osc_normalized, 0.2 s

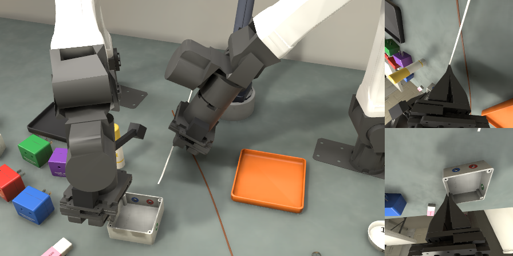R 382 -72 29, 24 6 -97, -22 97 0, 1. L 180 -52 29, 25 -44 -86, -20 85 -49, 0. Camera 696 216 563, -69 -31 -65, -40 91 -1

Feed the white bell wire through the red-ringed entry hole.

[0.000, 0.000, 0.000, 0.000, 0.000, 0.000, 1.00, 0.060, 0.007, -0.002, -0.013, -0.010, -0.003, 1.00]
